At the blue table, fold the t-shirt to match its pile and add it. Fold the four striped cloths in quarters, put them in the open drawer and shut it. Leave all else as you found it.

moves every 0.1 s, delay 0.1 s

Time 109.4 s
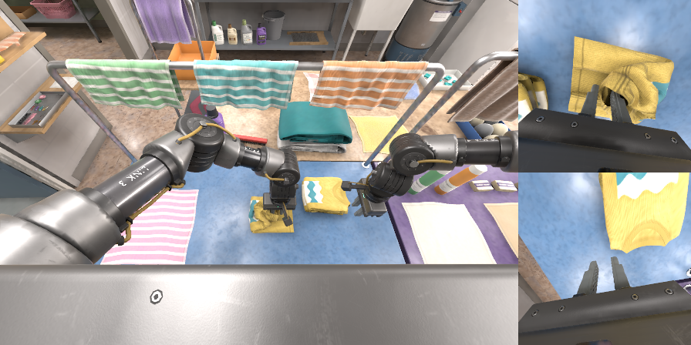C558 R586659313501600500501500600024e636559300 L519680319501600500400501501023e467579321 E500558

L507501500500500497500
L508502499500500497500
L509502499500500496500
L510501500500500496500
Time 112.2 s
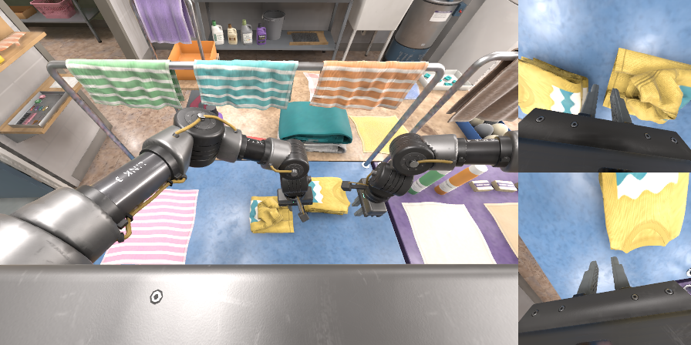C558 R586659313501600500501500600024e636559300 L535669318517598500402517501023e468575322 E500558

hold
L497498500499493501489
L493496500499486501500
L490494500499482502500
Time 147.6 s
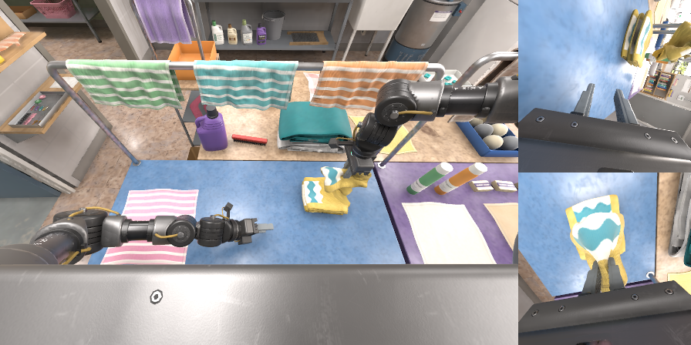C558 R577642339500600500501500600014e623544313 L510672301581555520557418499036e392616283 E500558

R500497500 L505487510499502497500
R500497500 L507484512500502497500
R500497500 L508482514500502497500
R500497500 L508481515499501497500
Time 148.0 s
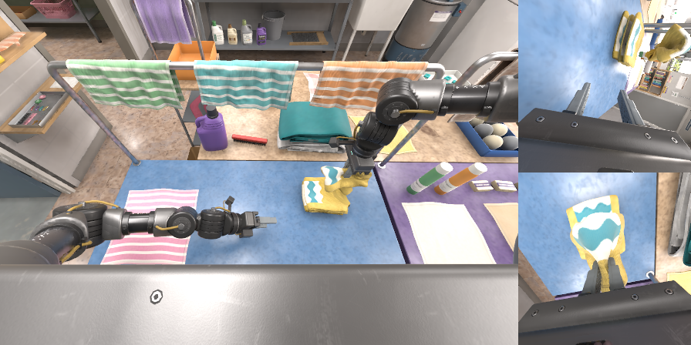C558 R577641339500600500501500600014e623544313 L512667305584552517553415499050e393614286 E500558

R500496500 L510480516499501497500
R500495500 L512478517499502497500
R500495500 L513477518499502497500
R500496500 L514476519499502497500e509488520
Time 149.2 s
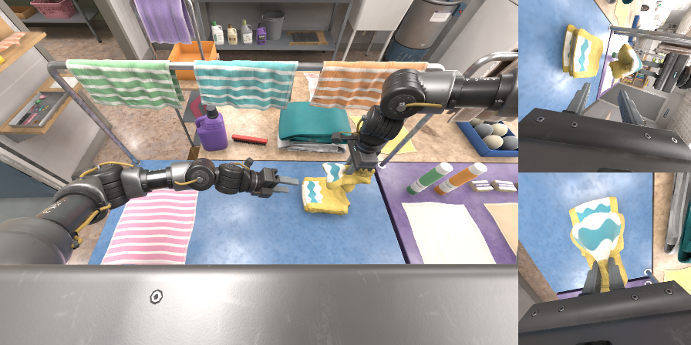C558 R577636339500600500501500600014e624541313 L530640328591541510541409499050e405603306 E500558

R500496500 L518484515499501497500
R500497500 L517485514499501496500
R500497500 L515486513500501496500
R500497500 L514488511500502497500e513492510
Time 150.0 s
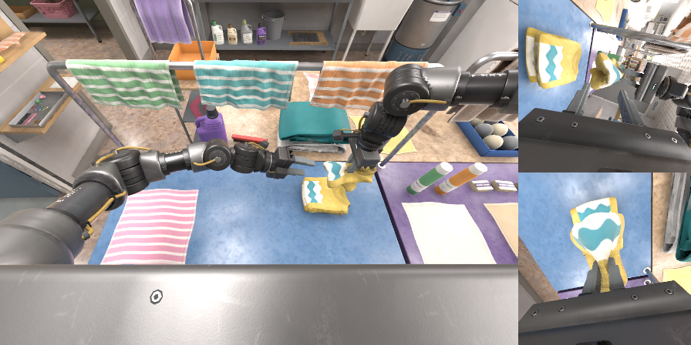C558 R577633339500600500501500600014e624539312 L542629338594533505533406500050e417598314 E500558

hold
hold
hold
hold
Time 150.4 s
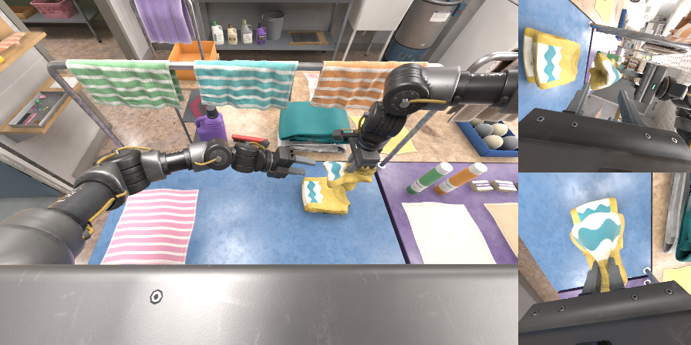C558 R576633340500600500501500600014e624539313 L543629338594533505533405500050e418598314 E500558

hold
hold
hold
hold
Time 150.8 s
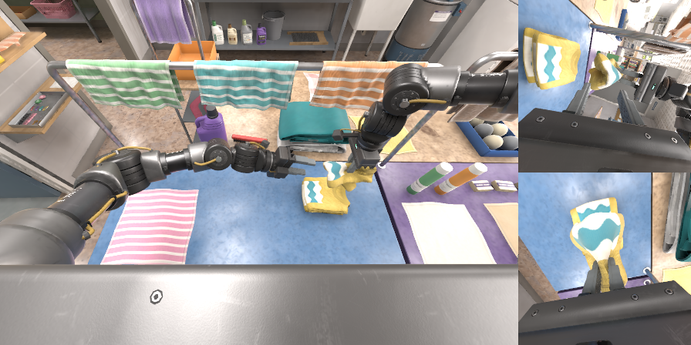C558 R576633340500600500501500600014e624539313 L543629338594533505533405500050e418598314 E500558

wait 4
L503501501500501500510
L506502503
L509502504500500500500
L511502504
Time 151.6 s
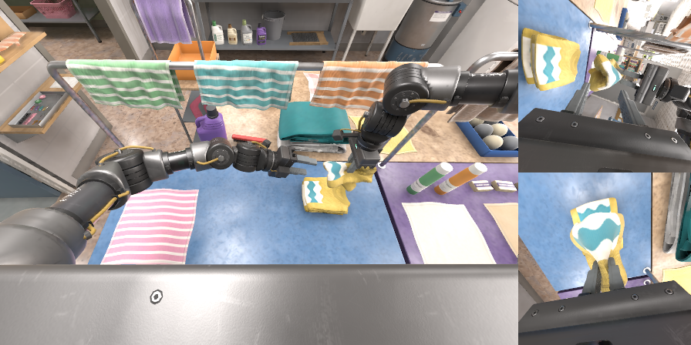C558 R577633340500600500501500600014e624539313 L544630339594533505533406500059e419598315 E500558

L513502503
L515503502
L516502501
L517502501
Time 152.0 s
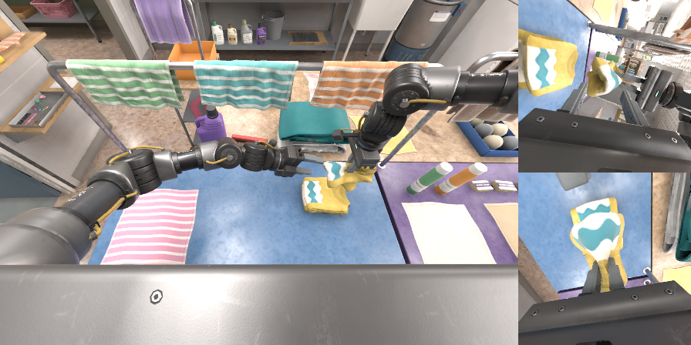C558 R576633340500600500501500600014e624539313 L550631340594533505533405500060e425598315 E500558

L517501500
L517501499
L517500500
L516500500e516497502
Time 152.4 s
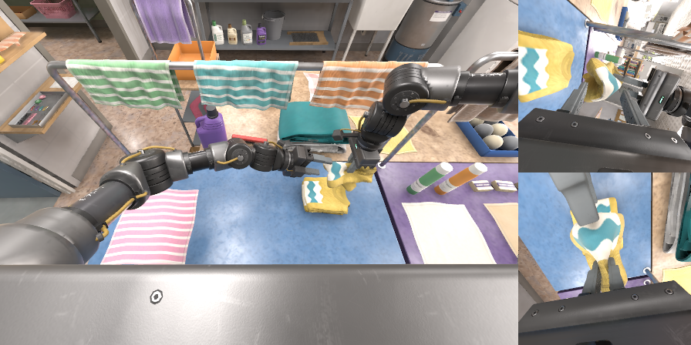C558 R576633340500600500501500600014e624539312 L557632340594533505533406500060e432599315 E500558

L515500500
L513500499
L511500499
L509500500
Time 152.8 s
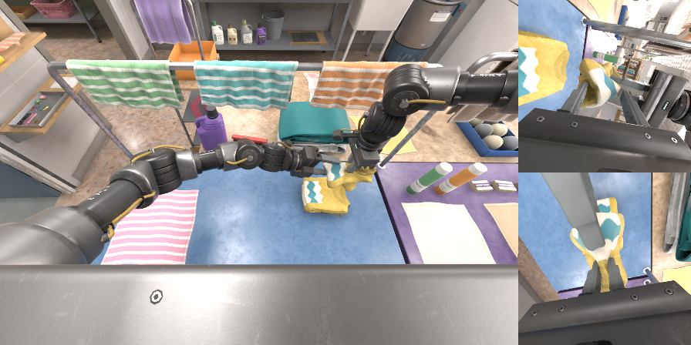C558 R576633340500600500501500600014e624539313 L563632340594533505533405500060e438599316 E500558

hold
hold
hold
hold
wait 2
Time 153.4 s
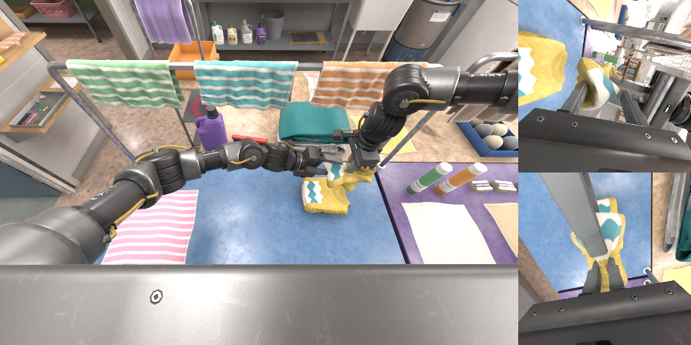C558 R576633340500600500501500600014e624539313 L565632340594533505533406500060e440599316 E500558

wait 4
L500499499500500500495
hold
hold
L500500500500500500495
hold
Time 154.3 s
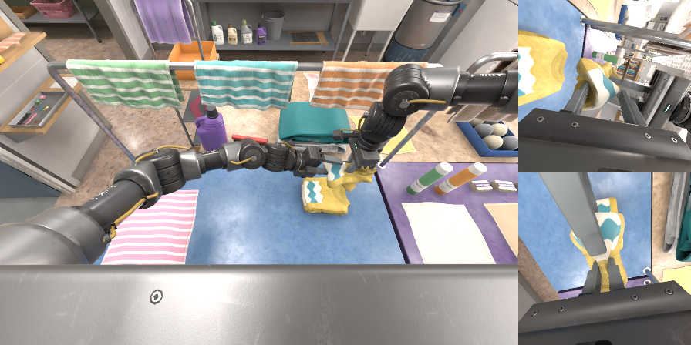C558 R576633340500600500501500600014e624539313 L565632340594533505533406500055e440599316 E500558

hold
L500499500500500500495
hold
L501498500500500500495
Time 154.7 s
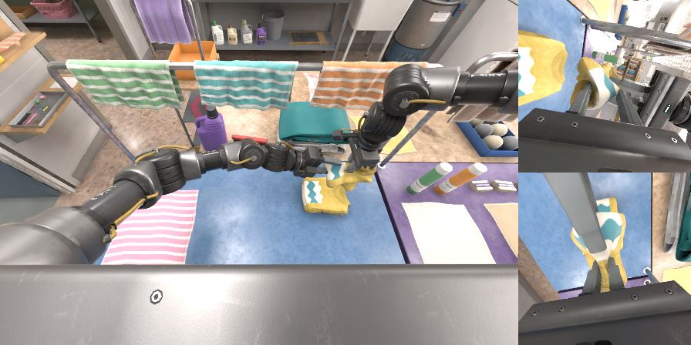C558 R576633340500600500501500600014e624539313 L565632340594533505533406500045e440599316 E500558

hold
L501498500500500500495
hold
L501498499500500500495
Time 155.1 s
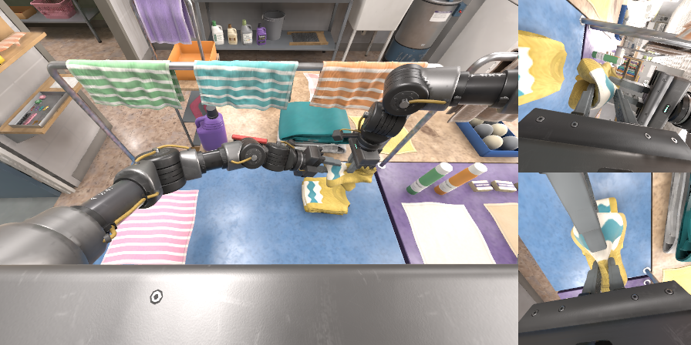C558 R576633340500600500501500600014e624539313 L565631340594533505533406500035e441598316 E500558

hold
L500498500500500500495
L500499500
L500499500500500500495
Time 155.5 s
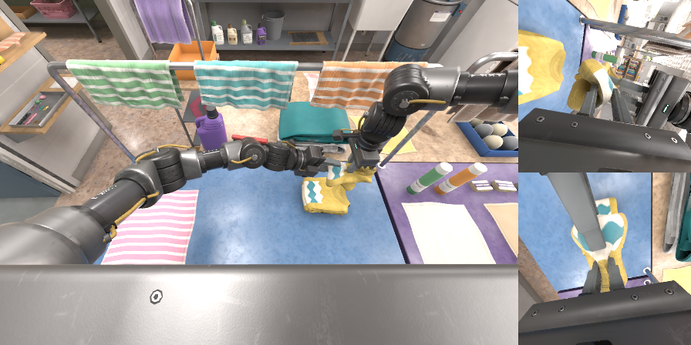C558 R576633340500600500501500600014e624539313 L565631340594533505533406500025e441598316 E500558

hold
L500499500500500499495
hold
L500500500500500500495
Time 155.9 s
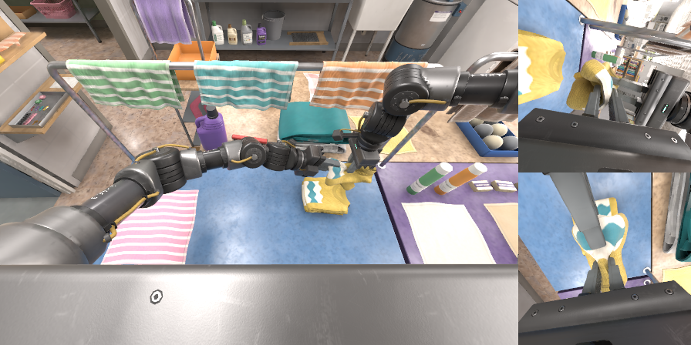C558 R576633340500600500501500600014e624539313 L565630340594533505533405500016e441598316 E500558

hold
L500499499500500500497
hold
L499500500500500500497
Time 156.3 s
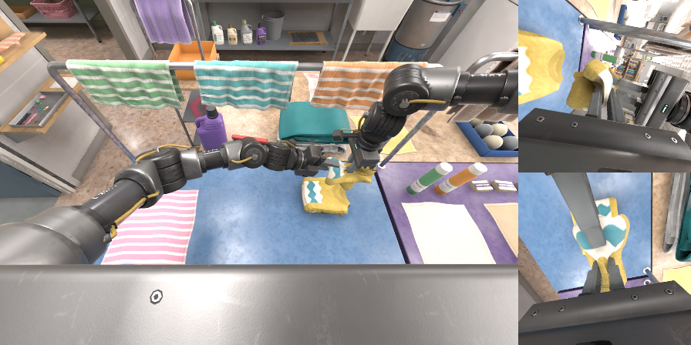C558 R576633340500600500501500600014e624539313 L566630340594533505533405500010e441598316 E500558

hold
hold
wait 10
R500499500500500500540
R500499499500500500540
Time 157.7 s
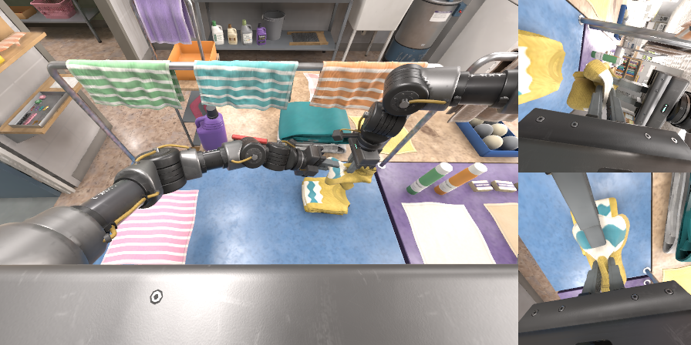C558 R576633340500600500501500600014e624539313 L565630340594533505533405500009e441598316 E500558

R501499499500500500540
R500499500500500500539
R500500500 L500499499500500500497
L500499500500500500505
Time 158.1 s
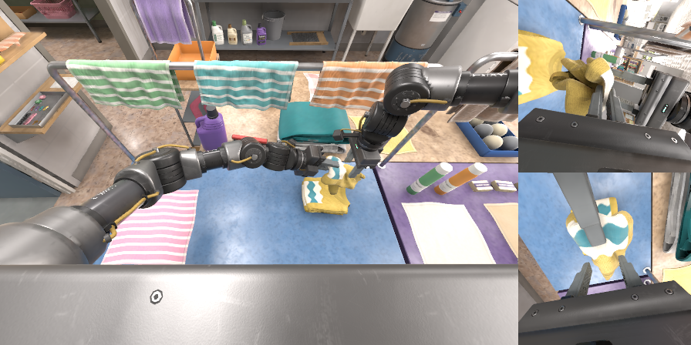C558 R577633340500600500501500600056e625539312 L565630340594533505533405500009e441598316 E500558

hold
L500500500
R500499500
hold
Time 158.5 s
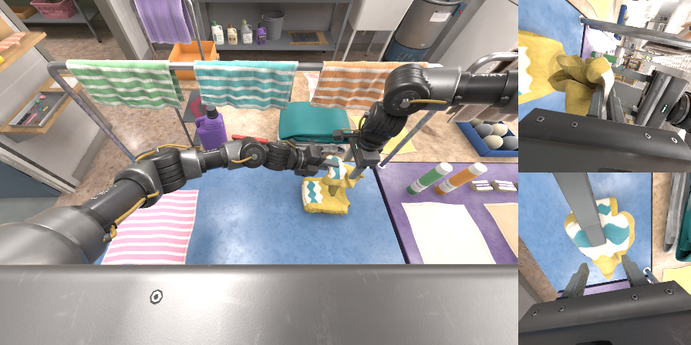C558 R577633339500600500501500600059e625539312 L565630340594533505533406500009e441598316 E500558

R500498500
R500498500
R500498499
R500498499
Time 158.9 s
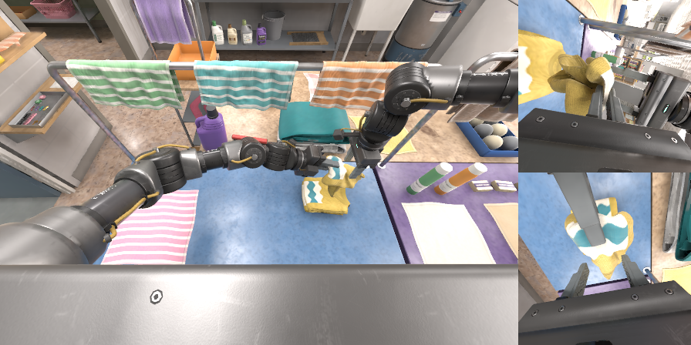C558 R577633340500600500501500600059e625539312 L565630340594533505533406500009e441598316 E500558

hold
R499498500
R501497500
R503493499
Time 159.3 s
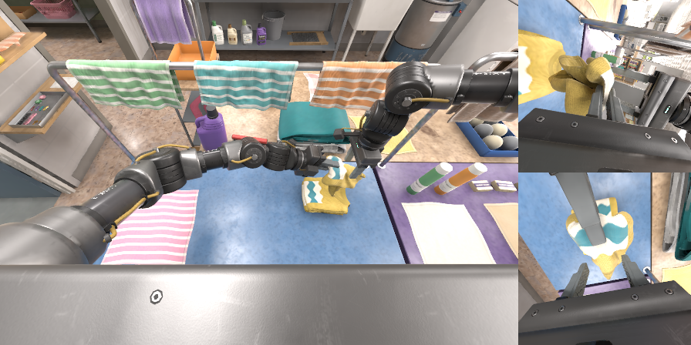C558 R577632339500600500501500600059e625539312 L565630340594533505533406500009e441598316 E500558

R506490498
R507488498e506489494
R509488497e504484494
R512490496e506483492
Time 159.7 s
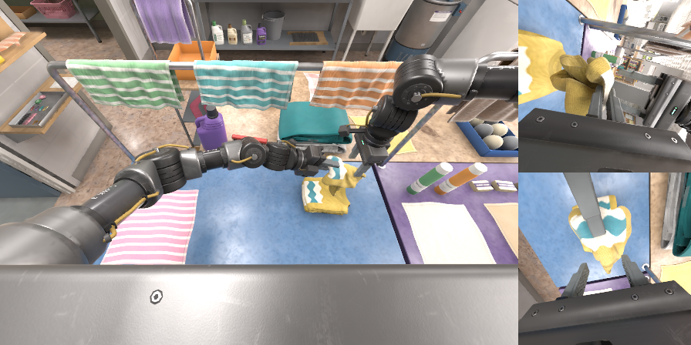C558 R579628339500600500501500600059e627536310 L565630340594533505533406500009e441598316 E500558

R514492495e509489490
R516495494e514497487
R518497492
R519498491
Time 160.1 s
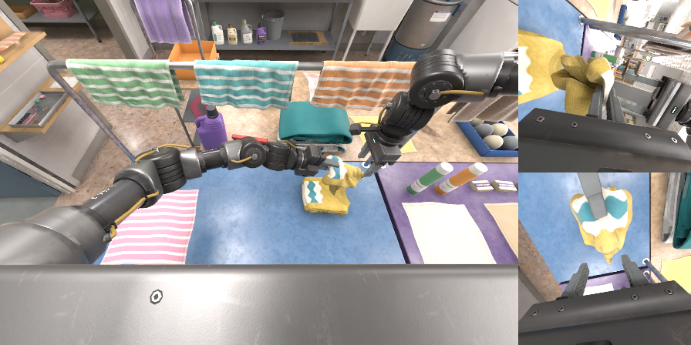C558 R585625337500600500501500600059e631531306 L565630340594533505533405500009e441598316 E500558

R520499490
R520499489
R520499488
R519499487
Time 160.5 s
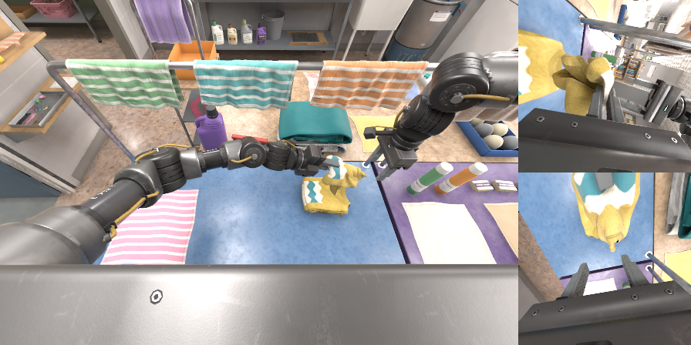C558 R593624332500600500501500600059e637532300 L565630340594533505533406500009e441598316 E500558

R518499488
R517499489
R516500490
R513500490
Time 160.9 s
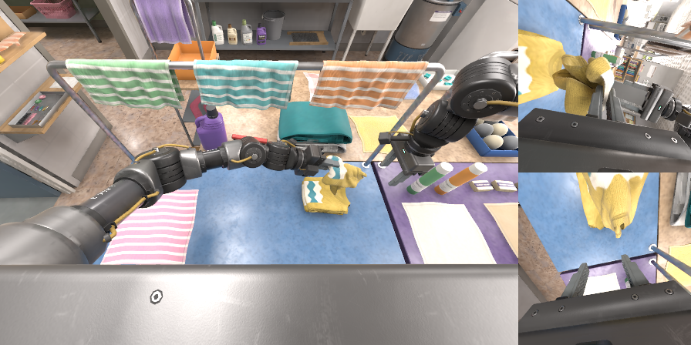C558 R601624328500600500501500600059e643533292 L565630340594533505533406500009e441598316 E500558

R509500492
hold
hold
hold
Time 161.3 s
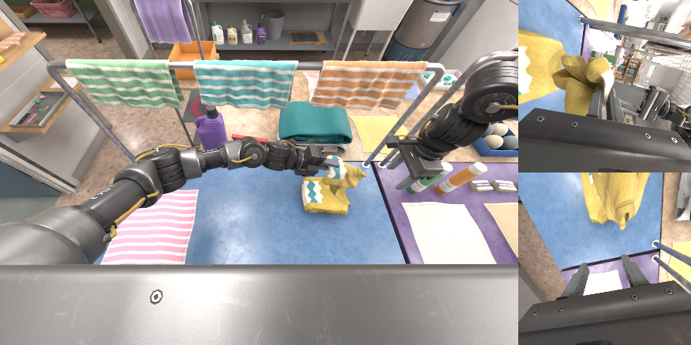C558 R604624325500600500501500600059e646533288 L565630340594533505533406500009e441598316 E500558

hold
hold
hold
hold
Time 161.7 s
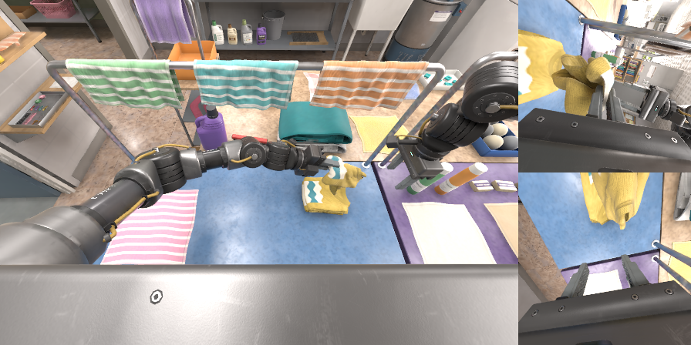C558 R604624325500600500501500600059e646533288 L565630340594533505533406500009e441598316 E500558

hold
hold
hold
hold
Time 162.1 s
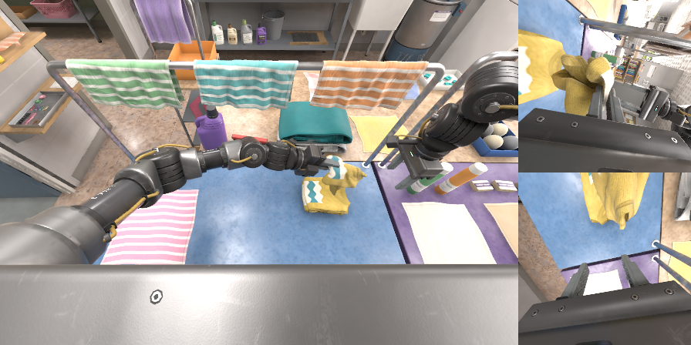C558 R604624325500600500501500600059e646533288 L565630340594533505533406500009e441598316 E500558

hold
hold
hold
L496500500500500506500
L491500499500501512500
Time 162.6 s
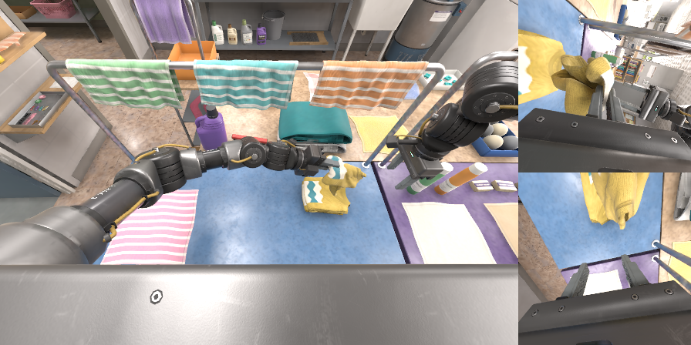C558 R604624325500600500501500600059e646533288 L565630340594533505533406500009e441598316 E500558

L486501499500501515500e497474515
L484502499500501515500
L481502500500500515500
L479502499500500515500
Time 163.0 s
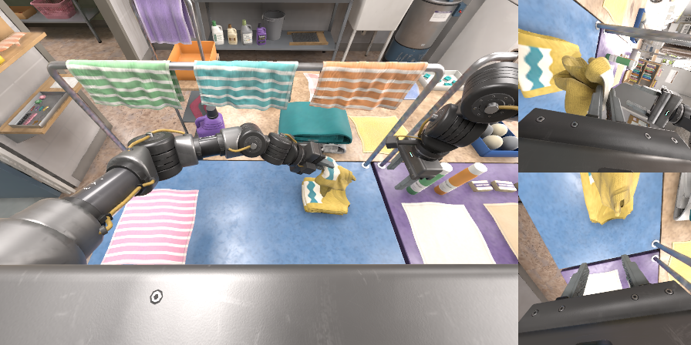C558 R604625325500600500501500600059e646533288 L560631340586551504551414500009e440590321 E500558

L477502499500501515500
L476502499500501516500
L474502499499501516500
L474503499499500515500e501474510
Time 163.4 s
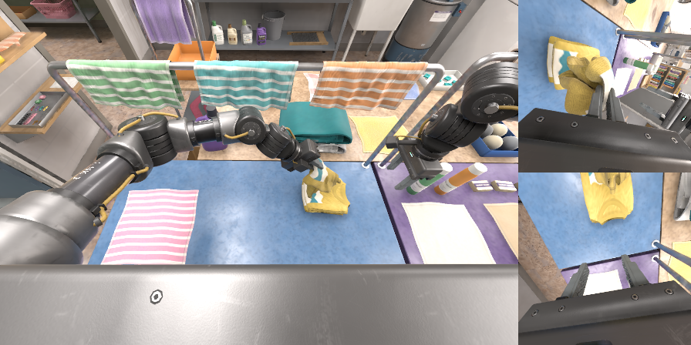C558 R604625325500600500501500600059e646534288 L550632339573569504569427499009e439581325 E500558

L473503499500500515500
L473502499500500515500
L474502499500501516500
L475502499499501516500
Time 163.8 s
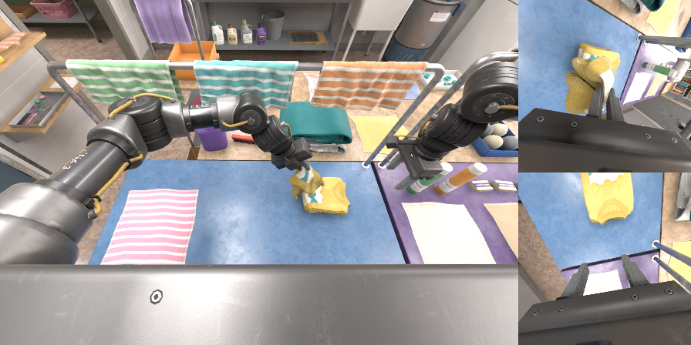C558 R604624325500600500501500600059e646533288 L539633339557582504582443500009e439571329 E500558

L477502500499501515500
L479502500500500515500e514488502
L481502499500500516500e518497499
L482502499500500516500e522500498
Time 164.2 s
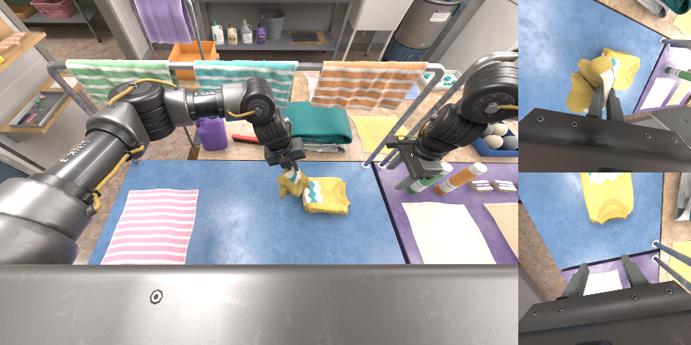C558 R604624325500600500501500600059e646533288 L530634339538592503592462499008e443564330 E500558

L486502499500501515500e525500497
L489501500500501514500e527497497
L494501499500500509500e519497498
L497500500500500504500e509499499
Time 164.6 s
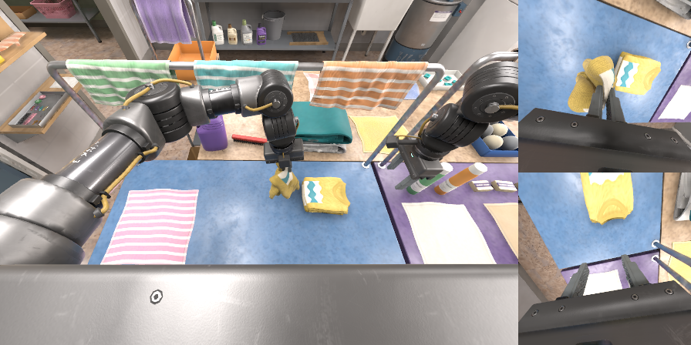C558 R604624325500600500501500600059e646533288 L524634339519598502598481498008e451564329 E500558

L499500500
hold
hold
hold
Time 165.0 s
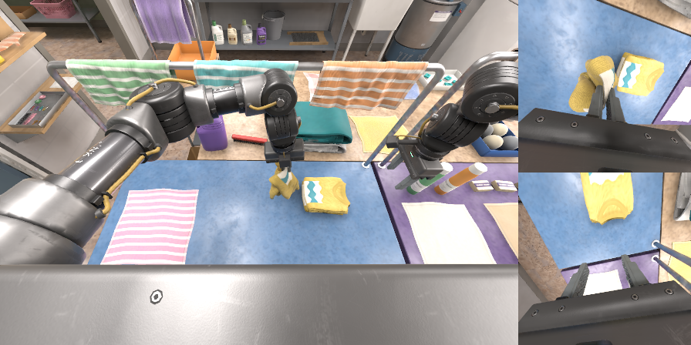C558 R604624325500600500501500600059e646533288 L524634339518598502598483498008e454564329 E500558

hold
L500500499
hold
hold
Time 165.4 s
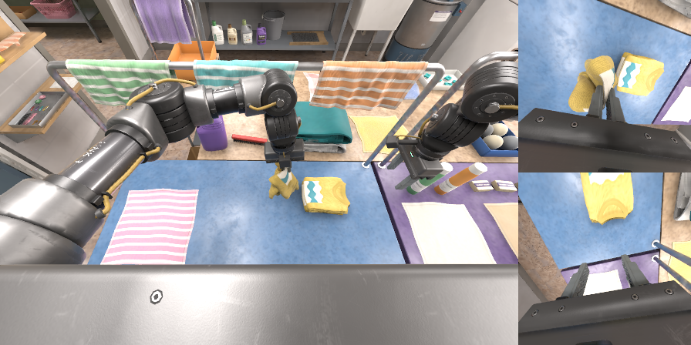C558 R604624325500600500501500600059e646533288 L524634339518598502598482498008e453564329 E500558

hold
hold
hold
hold
